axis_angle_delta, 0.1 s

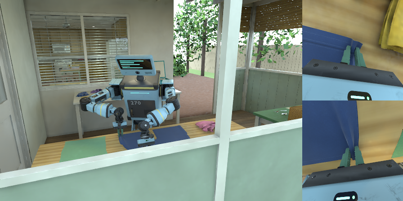R 365 -139 814, 0 1 -100, 48 -88 -1, 14. L 681 150 819, 38 20 -90, 48 -88 1, 15. Base. Camera 1880 349 1547, -95 -14 -26, -14 99 -2

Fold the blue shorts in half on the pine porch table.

right position: -0.3 0.3 -0.2; gripper: 0.7
left position: -0.1 0.4 -0.3; rotation: 0.54 0.84 0.03 0.5; gripper: 0.8
base: 0.0 0.0 0.0
